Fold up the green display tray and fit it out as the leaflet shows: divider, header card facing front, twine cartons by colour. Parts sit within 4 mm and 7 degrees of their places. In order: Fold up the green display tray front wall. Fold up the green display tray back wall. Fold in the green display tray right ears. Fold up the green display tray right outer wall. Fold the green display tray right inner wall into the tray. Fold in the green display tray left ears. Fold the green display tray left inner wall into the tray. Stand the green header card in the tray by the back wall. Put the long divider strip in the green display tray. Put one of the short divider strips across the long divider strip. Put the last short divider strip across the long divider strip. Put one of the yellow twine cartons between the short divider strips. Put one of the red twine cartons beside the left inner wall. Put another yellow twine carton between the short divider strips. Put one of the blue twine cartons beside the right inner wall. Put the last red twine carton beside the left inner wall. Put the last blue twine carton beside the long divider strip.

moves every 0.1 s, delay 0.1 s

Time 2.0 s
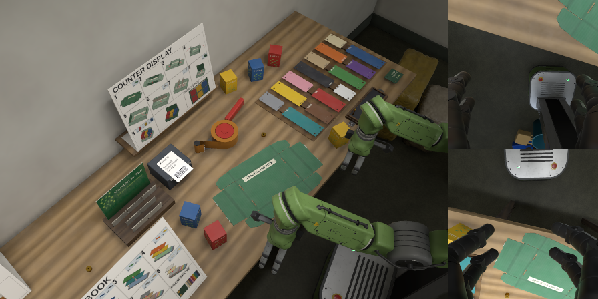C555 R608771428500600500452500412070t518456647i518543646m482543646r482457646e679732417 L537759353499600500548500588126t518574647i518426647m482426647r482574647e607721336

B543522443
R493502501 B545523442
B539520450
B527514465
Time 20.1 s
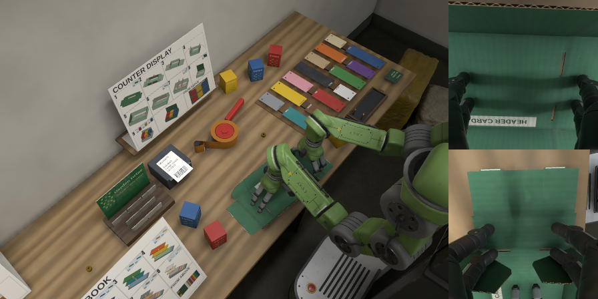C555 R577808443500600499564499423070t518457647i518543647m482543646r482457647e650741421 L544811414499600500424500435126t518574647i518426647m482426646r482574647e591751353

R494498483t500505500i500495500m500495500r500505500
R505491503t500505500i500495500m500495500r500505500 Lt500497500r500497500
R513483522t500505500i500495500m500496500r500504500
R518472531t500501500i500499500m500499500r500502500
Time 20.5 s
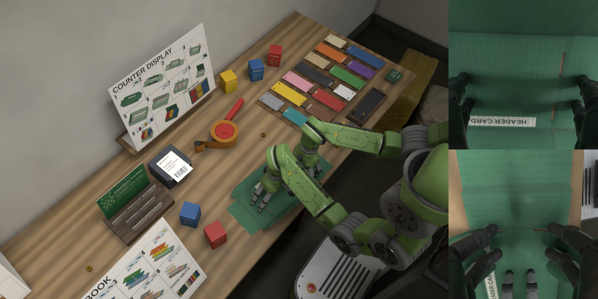C555 R574806438500600500564500423059t518462647i518538647m482537646r482463647e649741421 L544811414499600500424500435126t518574647i518426646m482426646r482574647e591751353

R519470529t500508499i500488498m500487498r500513498 Li500505502m500503502r500498501
R522487517t500501500i500499500m500499500r500501500
R521511505t500504499i500494499m500495499r500505499 L502502498
R513531500t500498500i500503501m500504501r500495501 L502489498
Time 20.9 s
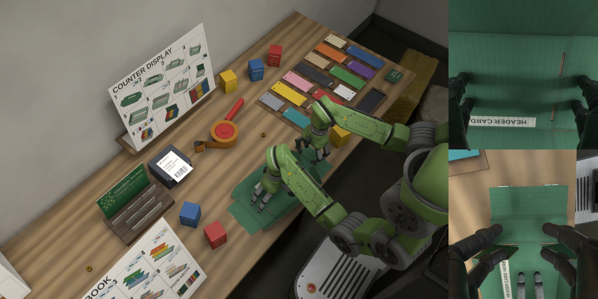C555 R583798449499600499564500423046t518468646i518531646m482530646r482471646e655739420 L544811414500600500424500435126t518574646i518426647m482426646r482574646e591751353

R504539500 L501478498500501500500
R501532499r500497501 L500476500500502500500t500501500i500500499m500501500r500500501
R501519499 L500482499499508499500t500502500i500497499m500498499r500501500
R501509499 L500486500498523498500r500502500
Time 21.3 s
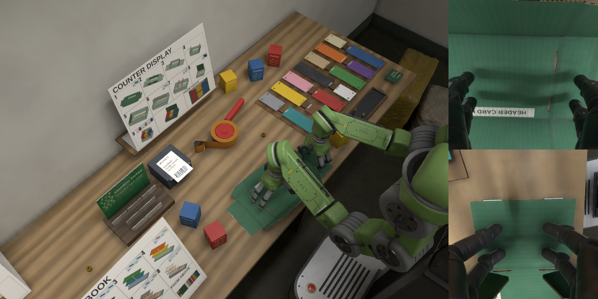C555 R585810449500600499564499423050t518467646i518533646m482532646r482468646e656742420 L544804414500600500423500436126t518572647i518430648m482429648r482572647e591750353

L500488500497536497500t500501500i500497499
R502509499r500498501 L498488501497541496500
L497488501498542495500
Rm500501501 L495488501498542494500
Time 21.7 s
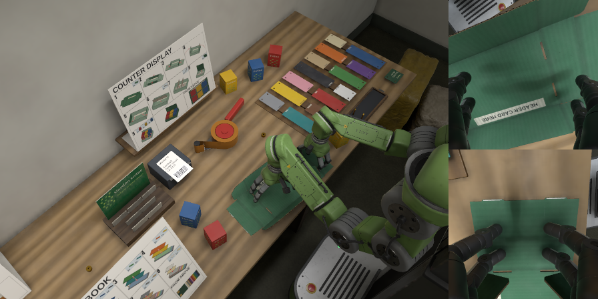C555 R585810449500600499564500423050t518467646i518533646m482533646r482468646e655743420 L544799414503600496403502475126t518574647i518426647m482427647r482574647e589748356

L493489501499542494500
Ri500499502 L492491502499542494500
Rr500497501 L490492502499542493500
L489493502500541493500
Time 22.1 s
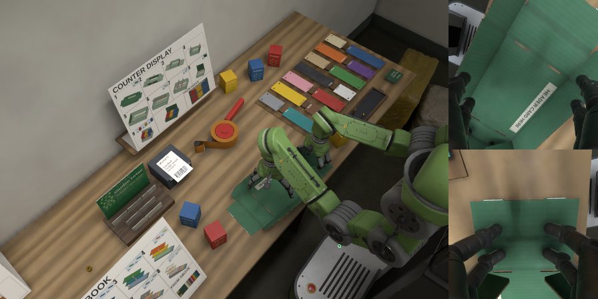C555 R585810449500600499564500423050t518467646i518533646m482533646r482468646e655743420 L542794414508599491407510536126t518574647i518426647m482426647r482574647e584746361

Rm500501501 L489495502501536493500
Rr500497501 L494498501500521496500
hold
Rr500496501
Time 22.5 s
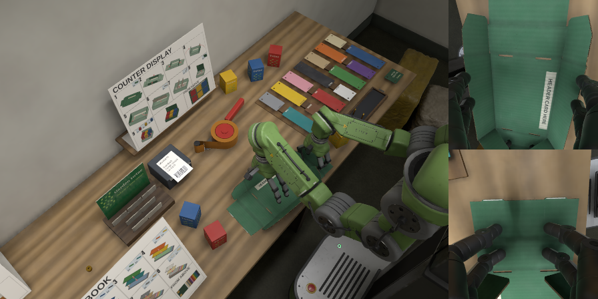C555 R585810449500600499564499423050t518467646i518533646m482533646r482468646e655742420 L538792414511598487436517575126t518574647i518426647m482426647r482574647e580744365

hold
Lt500501500i500499500m500499500r500500499
Rm500502501r500496502 Lt500506497i500494497m500493497r500506497
Lt500516490i500484491m500484491r500516491
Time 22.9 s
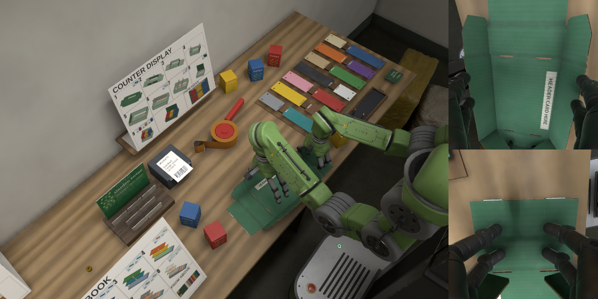C555 R585810449500600499564499423050t518467646i518533646m482532646r482468646e655742420 L538792414511598487436517575126t518574647i518425646m482426647r482574647e580744365

Ri500500502r500495502 Lt500523484i500476485m500476485r500524485
Lt500521483i500477484m500477484r500523484
Rm500502501 Li500485489
Lm500493494
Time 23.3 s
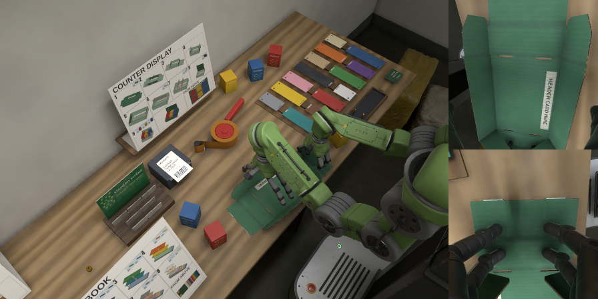C555 R585810449500600499564499423050t518467646i518533647m482532647r482468647e655742420 L538792414511598487436517575126t518600628i518400631m482400631r482600631e580744365

Rr500494501
hold
L499503500
Ri500500501m500503500 L499514500
Rr500493501 L499525501
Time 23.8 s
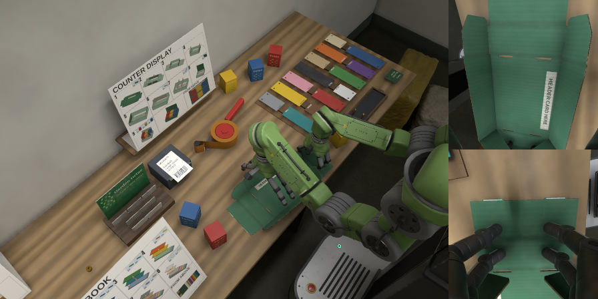C555 R585810449500600499564499423050t518467646i518533647m482532647r482468647e655742420 L538792414511598486436517575126t518600627i518399629m482399629r482602629e580744365

L499529501
L500526499
L506515493
L511506487
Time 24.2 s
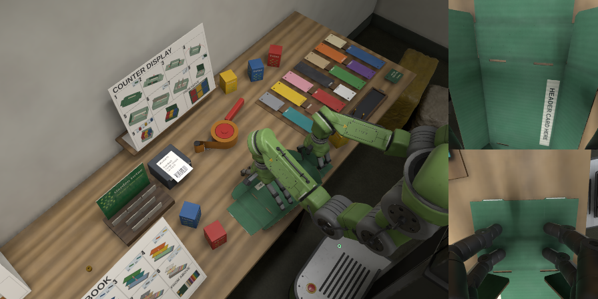C555 R585810449500600499564499423050t518467646i518533646m482533646r482468646e655742420 L538804414511598486436518575126t518600627i518398629m482399629r482602629e581749363

L512501486502500501500
Rm500503501r500492502 L511504487504500502500
L507512491508500507500
L502515497511500509500t500497503i500504503m500504503
